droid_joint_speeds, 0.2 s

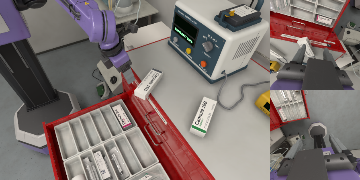R joints 137 13 82 77 87 130 -161, 419 0 1186, 0 0 -100, 0 -100 0, 94. L joints 130 5 -17 58 16 -83 -74, 616 436 979, -3 29 -96, -100 -7 1, 62. Torso joints 671. Camera 1047 257 1436, -58 29 -76, 46 89 -2

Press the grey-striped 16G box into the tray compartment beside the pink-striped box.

[0.00, 0.01, 0.00, 0.01, 0.00, 0.00, 0.00, 0.00, -0.30, -0.33, -0.01, -0.19, -0.29, -0.35, -0.19, 0.34, 0.000]
